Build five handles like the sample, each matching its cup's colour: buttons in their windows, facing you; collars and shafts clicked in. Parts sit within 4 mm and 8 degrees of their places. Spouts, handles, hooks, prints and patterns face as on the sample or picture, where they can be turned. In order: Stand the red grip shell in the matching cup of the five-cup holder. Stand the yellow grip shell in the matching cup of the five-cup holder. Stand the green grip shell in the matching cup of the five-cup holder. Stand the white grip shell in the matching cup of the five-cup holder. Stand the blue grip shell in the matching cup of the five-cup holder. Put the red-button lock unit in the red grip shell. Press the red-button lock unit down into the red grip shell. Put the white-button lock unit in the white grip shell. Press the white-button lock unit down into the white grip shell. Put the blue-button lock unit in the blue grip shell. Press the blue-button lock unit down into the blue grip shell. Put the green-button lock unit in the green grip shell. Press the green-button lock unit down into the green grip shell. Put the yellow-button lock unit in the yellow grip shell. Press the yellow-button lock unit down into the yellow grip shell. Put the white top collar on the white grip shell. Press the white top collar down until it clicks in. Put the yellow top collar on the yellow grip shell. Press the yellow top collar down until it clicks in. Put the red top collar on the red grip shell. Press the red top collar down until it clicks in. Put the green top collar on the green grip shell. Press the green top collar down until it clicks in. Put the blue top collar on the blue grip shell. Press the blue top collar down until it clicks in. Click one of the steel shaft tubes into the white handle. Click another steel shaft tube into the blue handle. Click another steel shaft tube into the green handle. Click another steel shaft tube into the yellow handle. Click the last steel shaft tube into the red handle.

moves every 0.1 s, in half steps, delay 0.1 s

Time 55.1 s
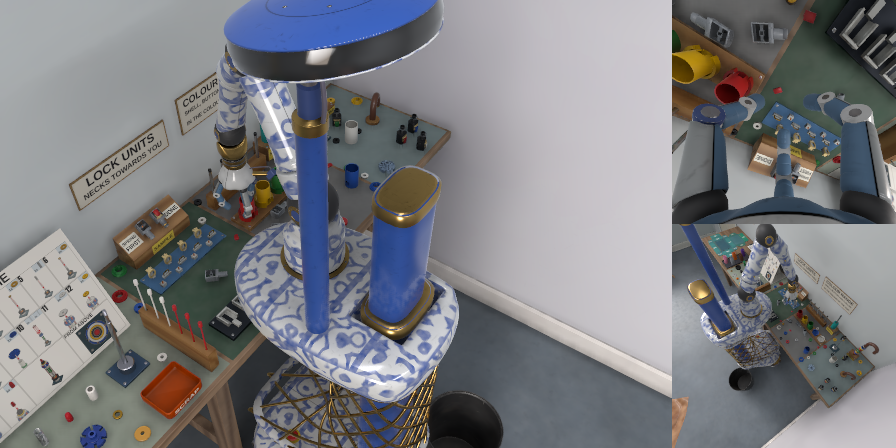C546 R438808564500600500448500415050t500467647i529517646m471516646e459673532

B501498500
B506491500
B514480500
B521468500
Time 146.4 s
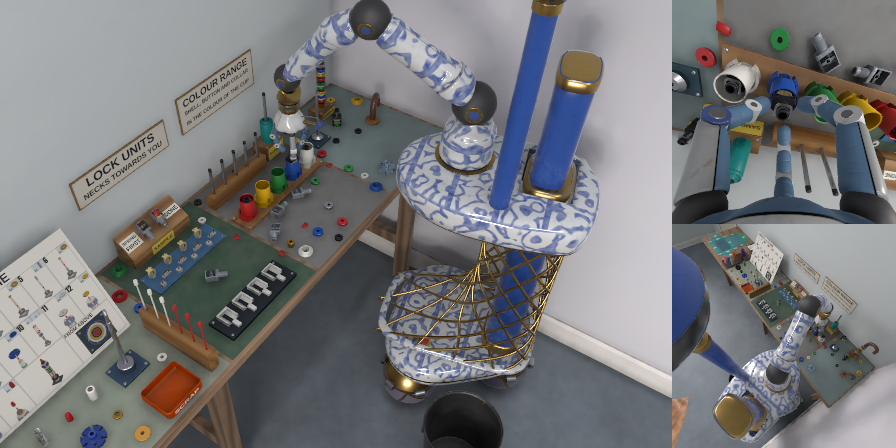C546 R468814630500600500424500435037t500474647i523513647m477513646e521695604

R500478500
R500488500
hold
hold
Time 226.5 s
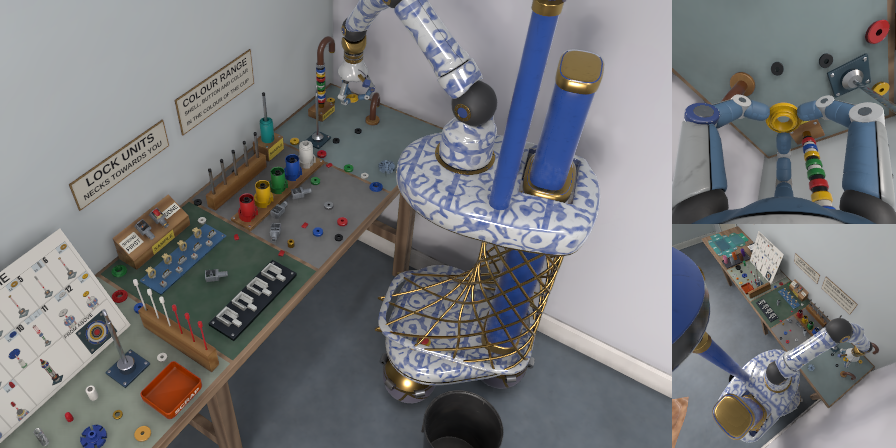C546 R513814688499600500400499506034t500474632i522512632m478512632e539693637

R467500397498486499500
R464500400498486500500
R458500401498488500500
R452500403498488500500
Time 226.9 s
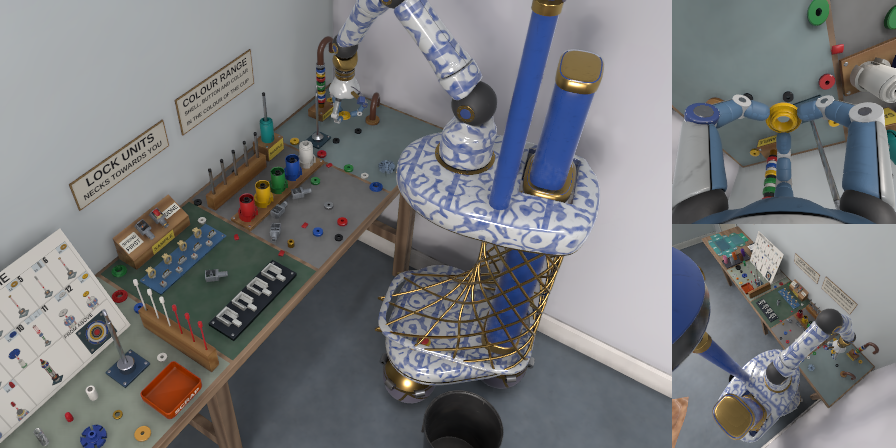C546 R505814663500600501400500494034t500474632i522512632m478512632e536687622

R447500408500486500500
R444498411500486500500
R438498412498486499500e472506445
R434500415498486499500
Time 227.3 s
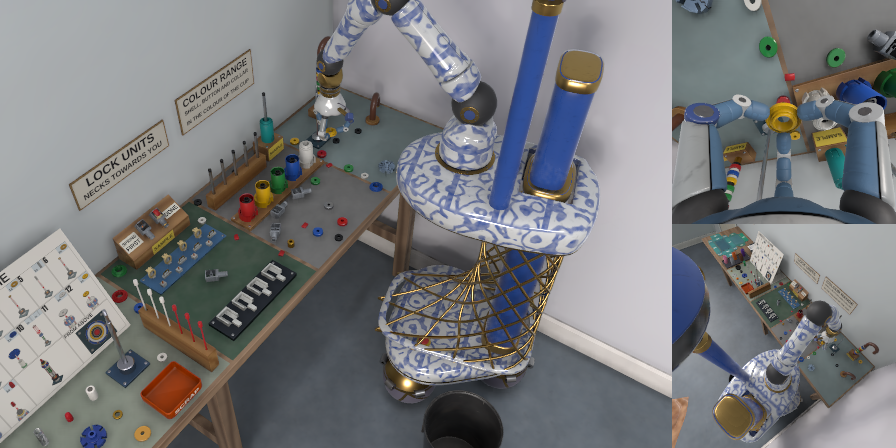C546 R495814646500600501401500485034t500474632i522512632m478512632e532686614

R429500418500486500500
R427500421499488502500
R424500424499488502500
R423502426500486500500
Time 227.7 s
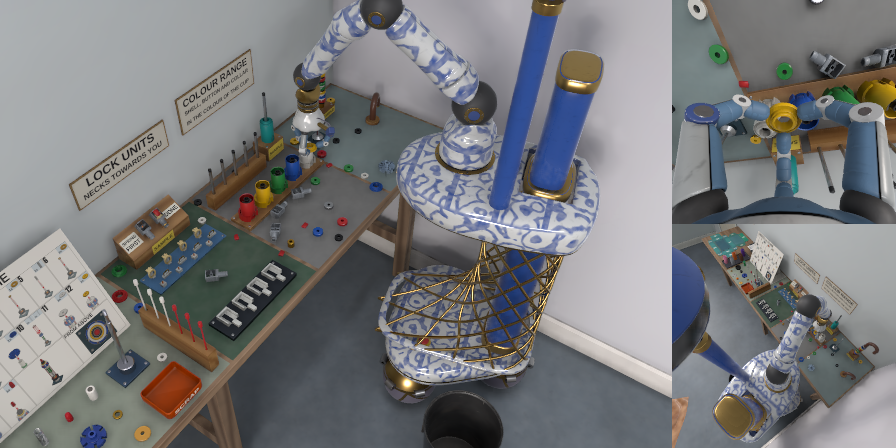C546 R479814628500600500403500475034t500474632i522512632m478512632e526689603

R419504429500486500500
R420506431499488502500
R423508436499488502500
R431510443500488502500
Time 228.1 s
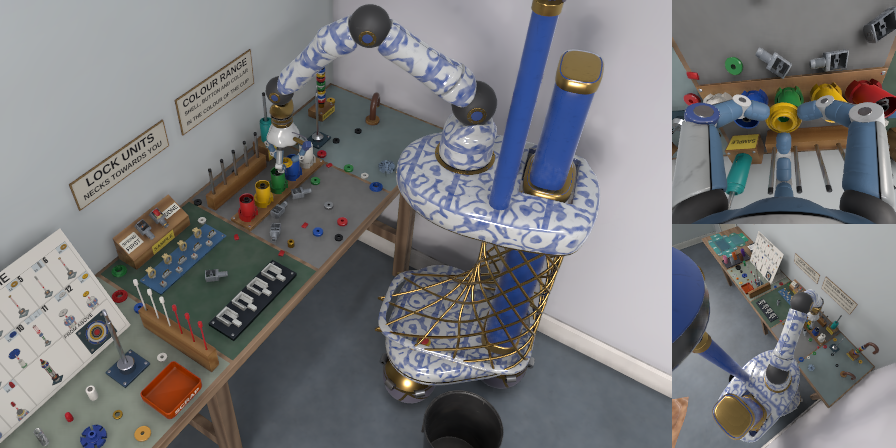C546 R462815612500600500406500466034t500474632i522512632m478512632e519697595

R444514454500492502500
R460518469498494500500
R475518483
R490512492
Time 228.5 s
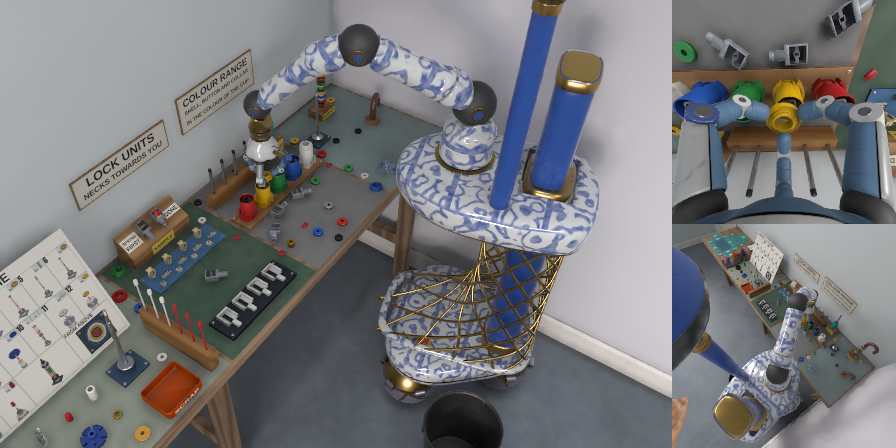C546 R449818602501600500408501460034t500474632i522512632m478512632e513706591

R497506497500500502500
hold
hold
hold
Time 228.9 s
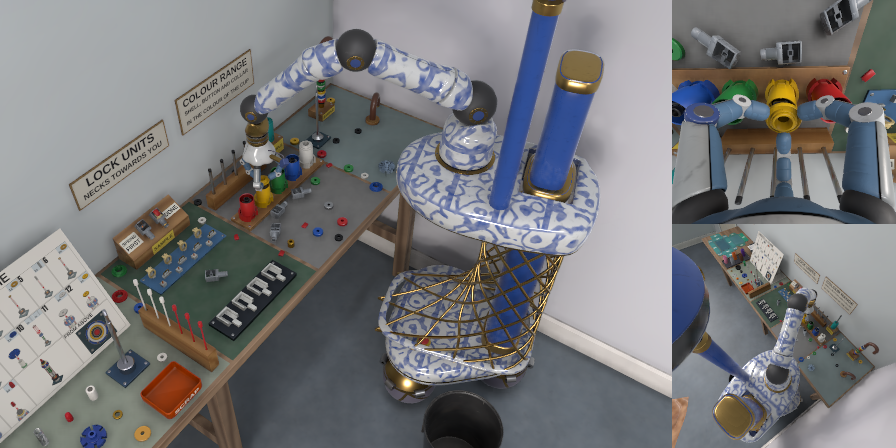C546 R448820601500600500409500459034t500474632i522512632m478512632e512708590

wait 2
R499502504500500502500
R498504509
R498510507
R499514502
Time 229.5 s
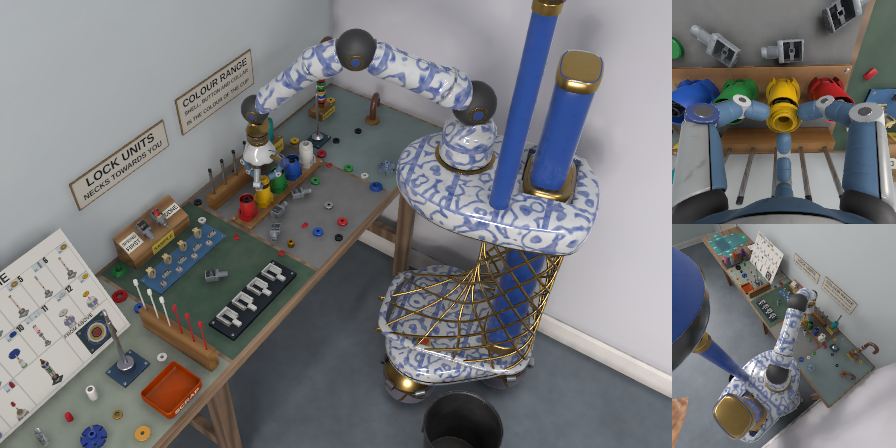C546 R448820602499600500409499459034t500474632i522512632m478512632e511709591

R500516500
R500516500
hold
hold
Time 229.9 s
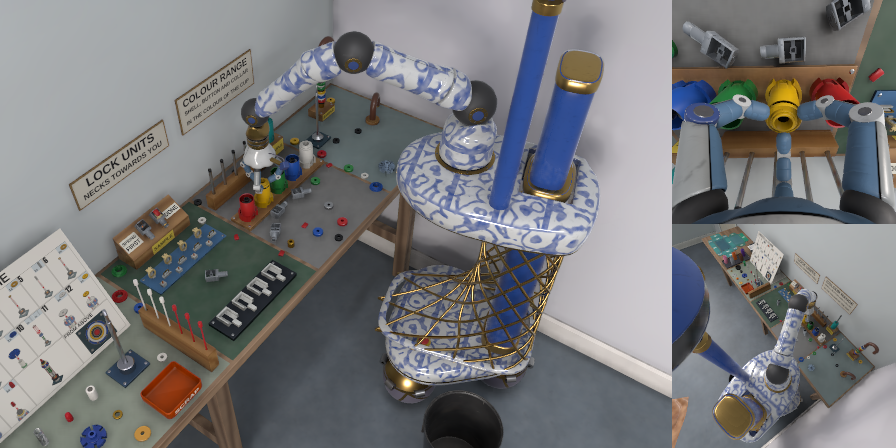C546 R447824602499600500409499459034t500474632i522512632m478512632e511710591

hold
Rt500501500i498498499
Ri499499500m501499500
Rt500499500i501500500m499500500
Rt500499500i501501500m499501500
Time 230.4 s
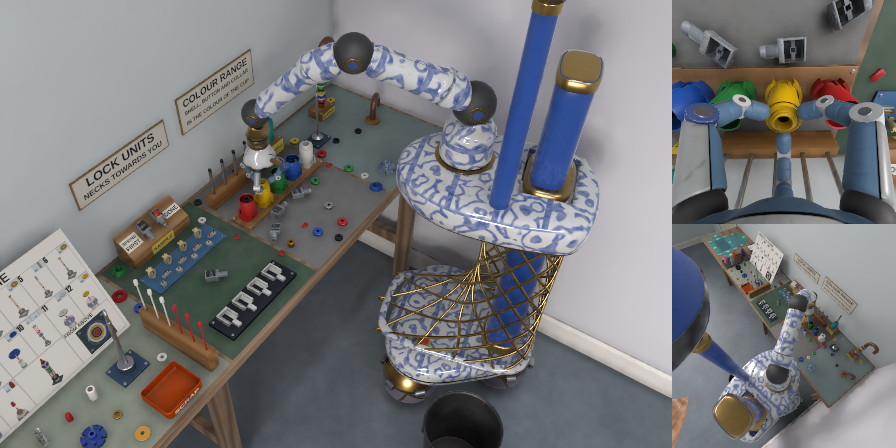C546 R447824602499600500409499459036t500473632i523512632m478512632e510710591

Rt500498500i502501500m498501500
Rt500498500
Ri501501500
Ri501501500m499501500
Rm499501500
R500492500
R500484500
R502478500i500501500
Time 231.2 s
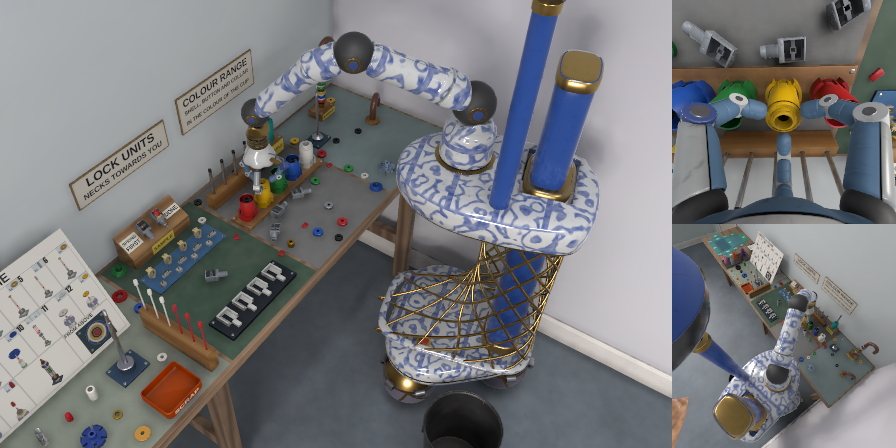C546 R447823602499600500409499459041t500471632i525514632m475514632e511710591

R500480500
R500488500
hold
hold
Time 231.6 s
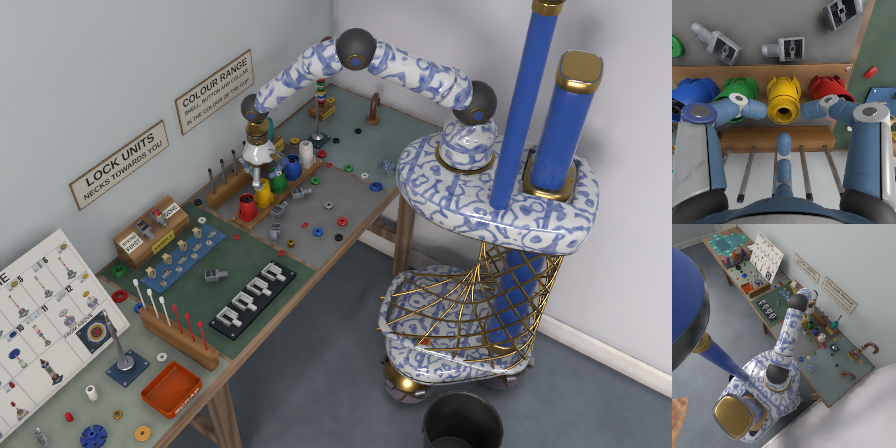C546 R448820602499600500409499459041t500471632i525515632m475514632e512708591

hold
Rt500505500i496497500m504498500
hold
Rt500505500m504498500
Ri496498500m504498500
Rt500502500i496498500m504498500
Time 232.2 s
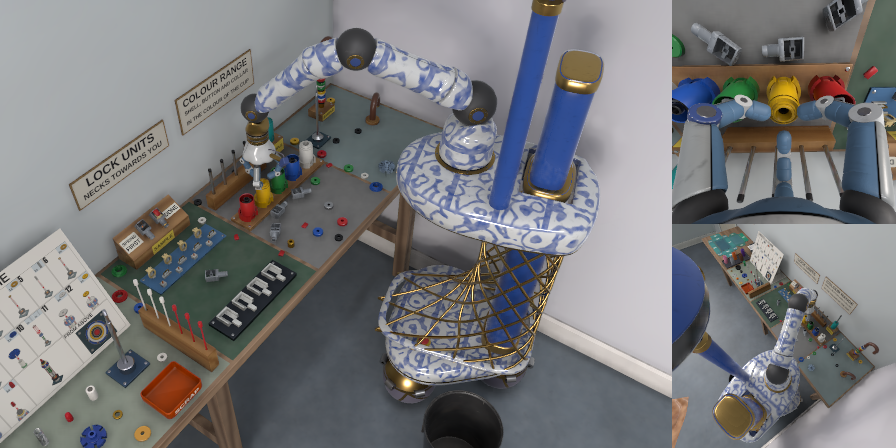C546 R448820602499600500409499459032t500476632i521512632m479512632e512708591

Rt500503500i496498500m504498500
Ri496498500m504497500
Rt500503500i496498500m504497500
Rt500503500i496498500m504497500
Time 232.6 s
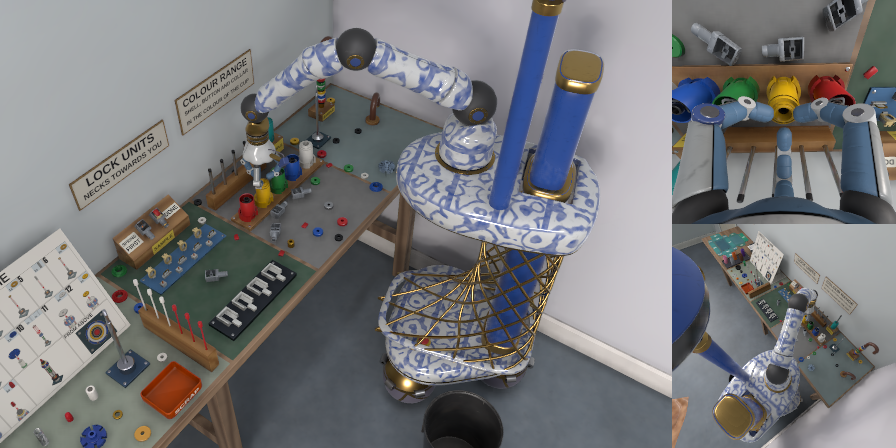C546 R448820602499600500409499459022t500479632i516509632m484509632e512708591

Rt500504500i496498500m504498500
Rt500504500i496498500m504498500
Rt500504500i496497500m504498500
Rt500504500i496497500m504498500
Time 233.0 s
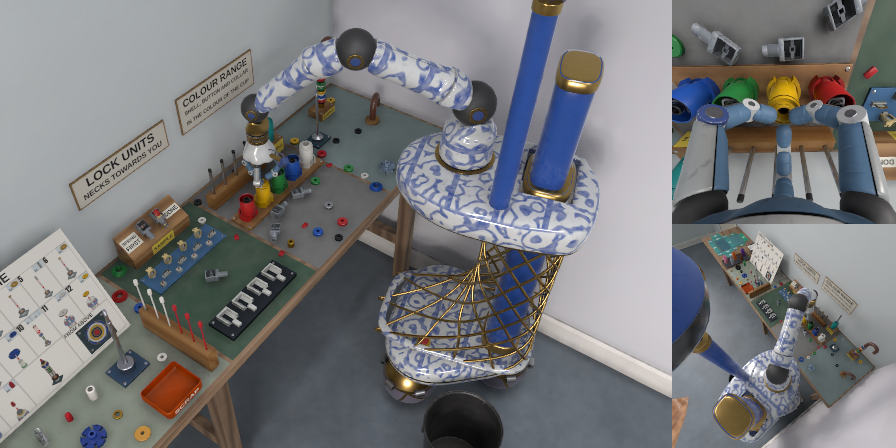C546 R448820602499600500409499459014t500483632i512507632m488507633e512708591

Rt500504500i496497500m504498500
Rt500504500i496498500m504498500
Rt500504500i496498500m504497500
Rt500504500i496498500m504498500
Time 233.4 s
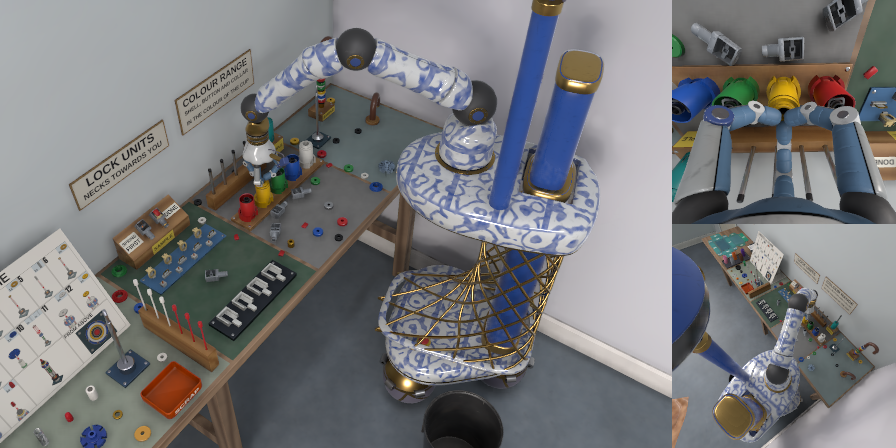C546 R448820602499600500409499459002t500489632i507504633m493504633e512708591

Rt500504500
Rt500505500
Rt500501499i497499498m503498498
Rt500502498i494497496m506497496
Rt500503498
Rt500503498m506497496
R500500502
R500504502
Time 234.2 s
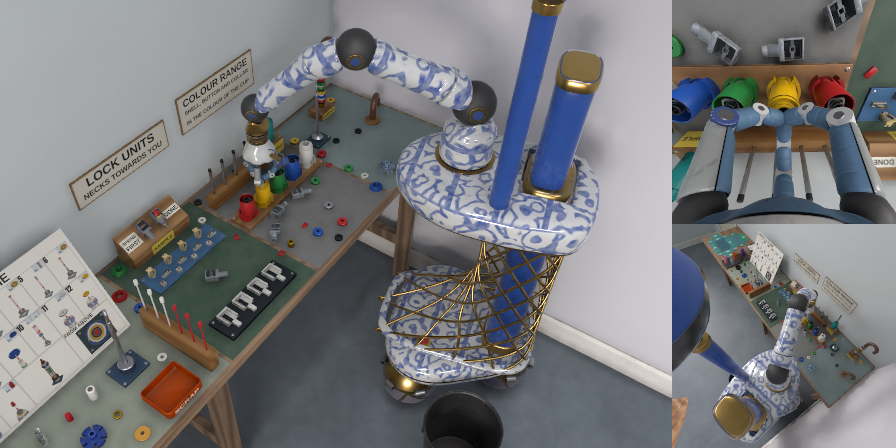C546 R448820602499600500409499459000t500492633i507503634m494503634e512708591

R498508500
R498512500
R500516500
R502520500
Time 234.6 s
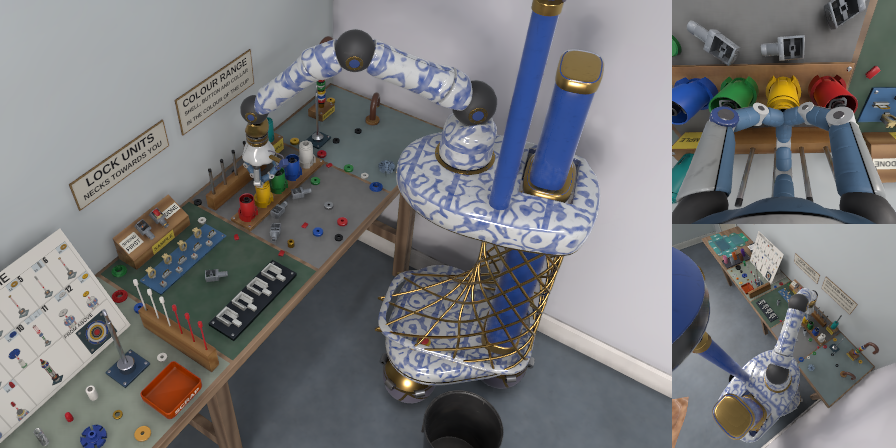C546 R447821602499600500409499459000t500492633i507502634m494503634e511709591

R502524500
R504528501
R504530501
hold
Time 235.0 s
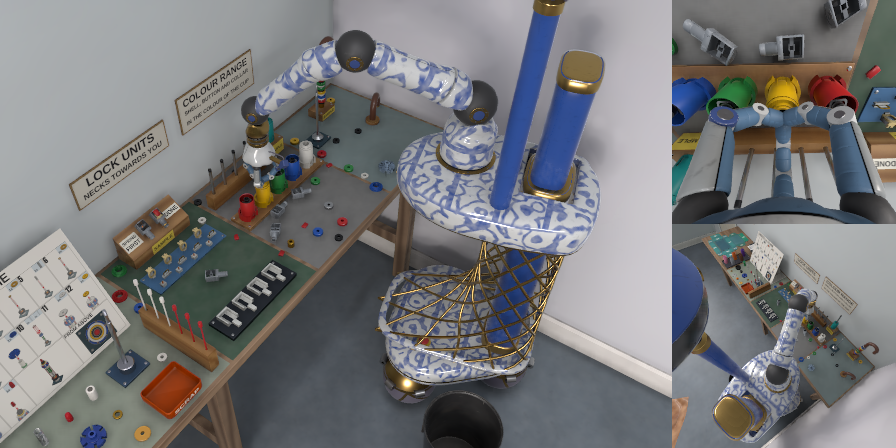C546 R447822602498600500409498459000t500492631i506502632m494503632e511709591

hold
R504510501
R504494501t500499501i498501500m502500500e502496491
R502486500t500493501i505504500m495504500
R503482495t500490500i509506499m490506499
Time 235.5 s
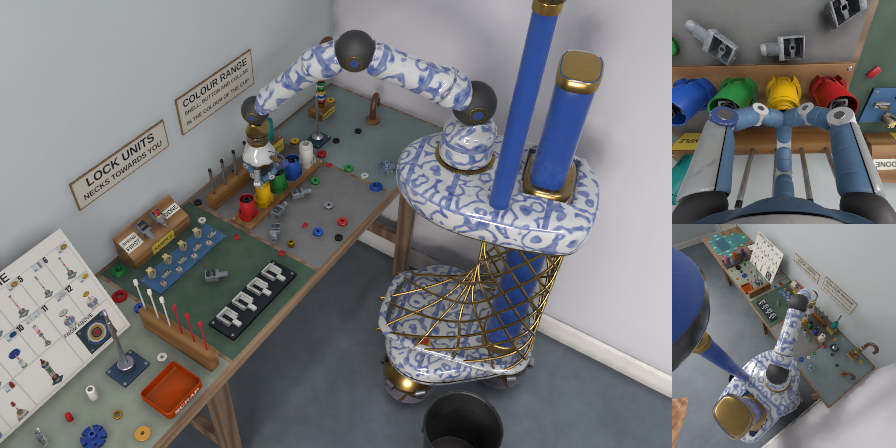C546 R447821602499600500409499459000t500491632i507503633m494504633e512709590

R515474484t500491500i509506500
R529466468
R544466450m497502501
R553470438
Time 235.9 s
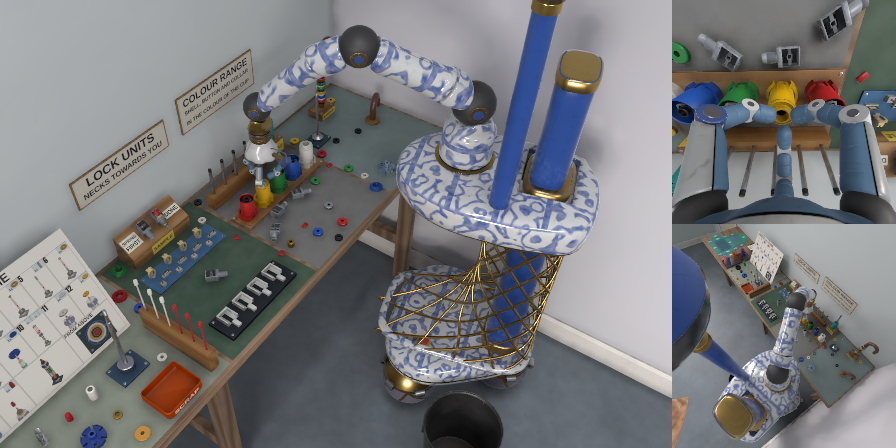C546 R450816599499600500409499459020t500481632i515509633m485509632e515703588

R556472433
R558474433
R558474433
R558476433
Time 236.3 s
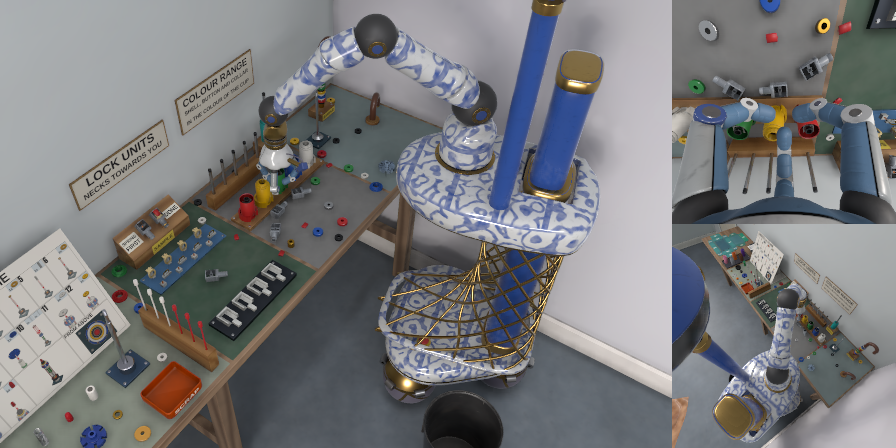C546 R464809583499600500409499459022t500481632i516510633m484510633e526690579

R558476433
R558476435
R552478442
R542482451
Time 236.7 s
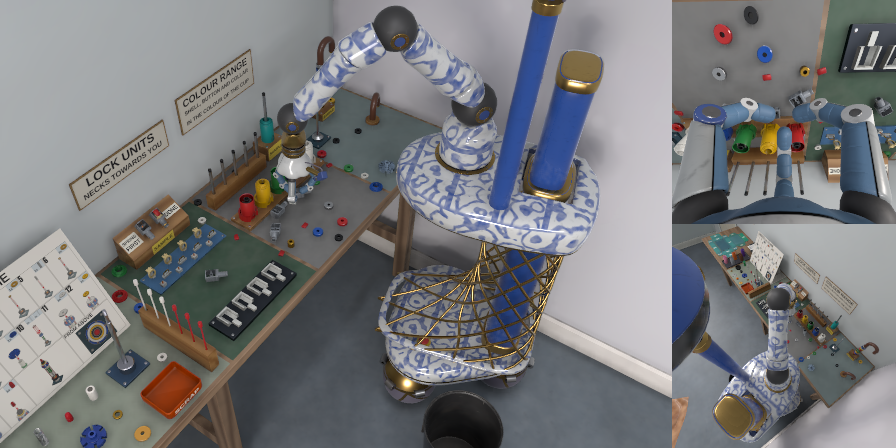C546 R476804568498600500409499459022t500481632i516510633m484510633e535683573

R527488467
R514494482
hold
hold
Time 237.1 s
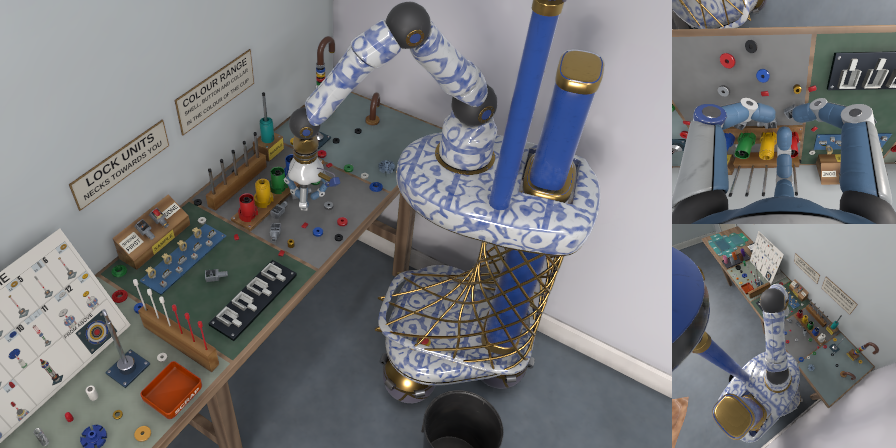C546 R481802562499600500409499459022t500481632i516510633m484510633e538681571

hold
B502501499
B507504495
B514509490
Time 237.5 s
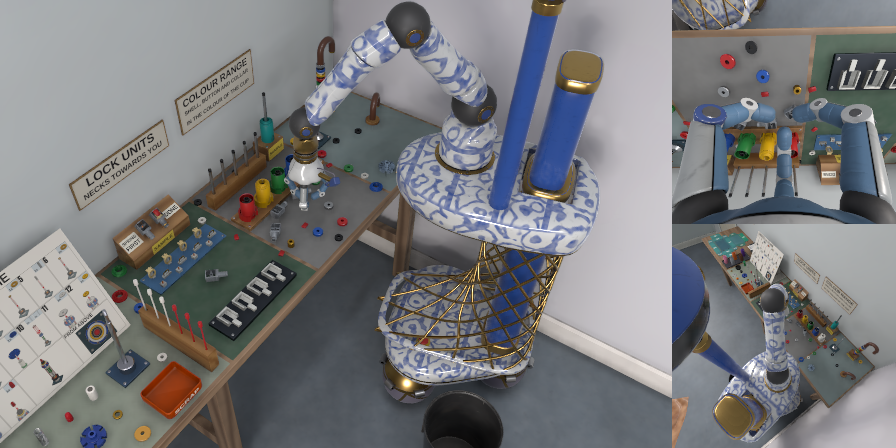C546 R481802562499600500409499460022t500481632i516510633m484510633e538681571

B522514484
B529518480
B534521476
B538523473
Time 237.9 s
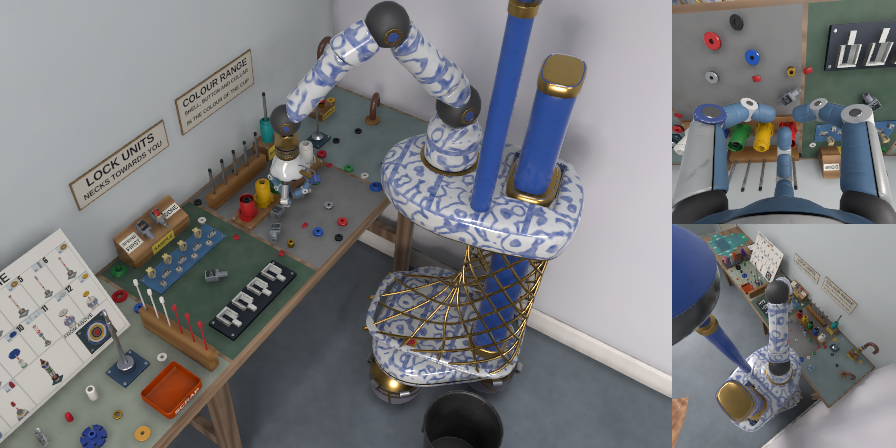C546 R465802567499600500406499465022t500481632i516510633m484510633e522681572

B542525470
R500500500 B544526469
B544526469
B543526470
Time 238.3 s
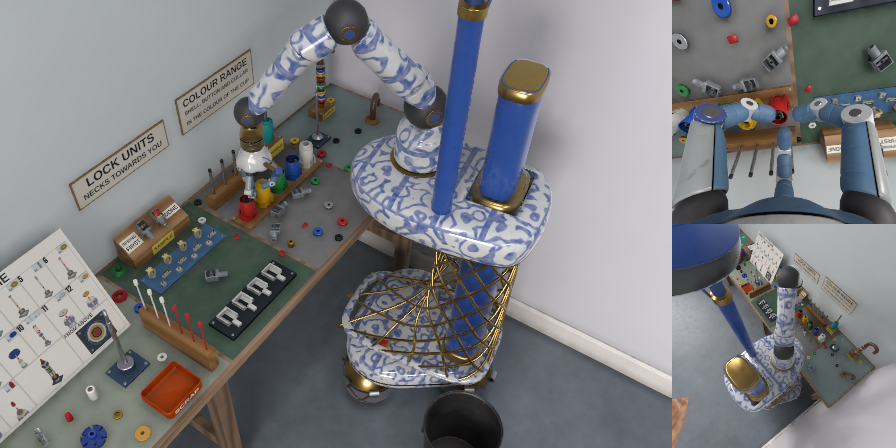C546 R445802575499600500404499473022t500481632i516510633m484510633e506681575

B540524471
B537522474
B532519478
B525516482
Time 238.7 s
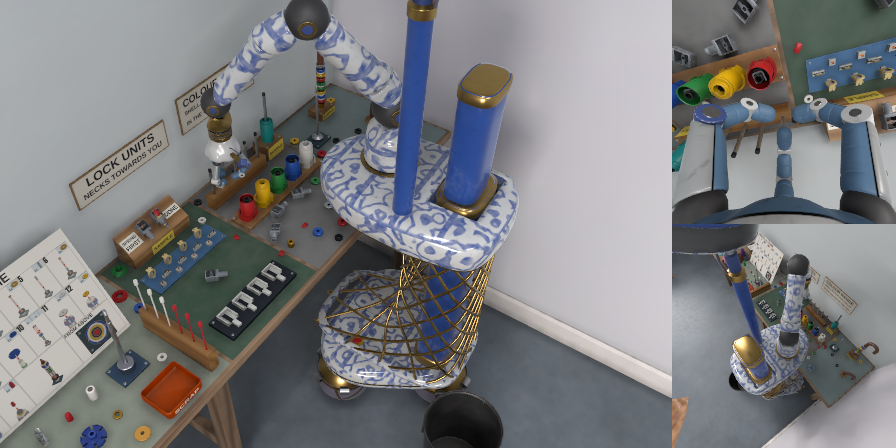C546 R425802584499600500402499481022t500481632i516510633m484510633e485681580

B518511487
B511507492
B504504497
B501506499
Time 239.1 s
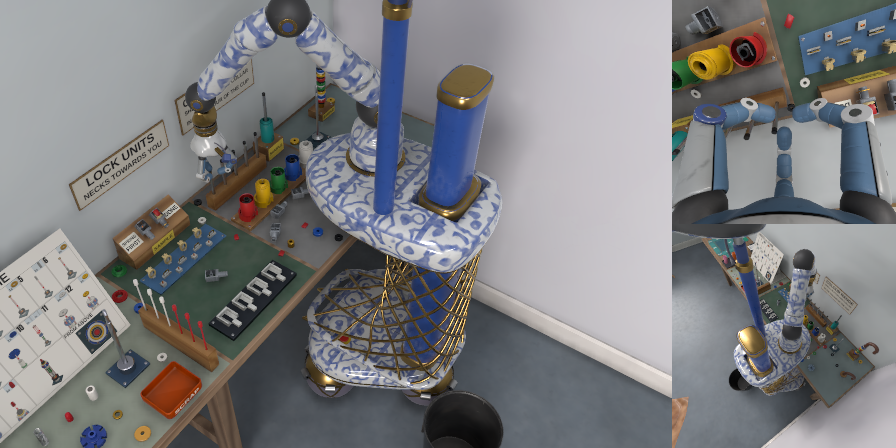C546 R417802589499600500401499485022t500481632i516510633m484510633e474681583

B501514500
B503524500
B504532499
B505538499
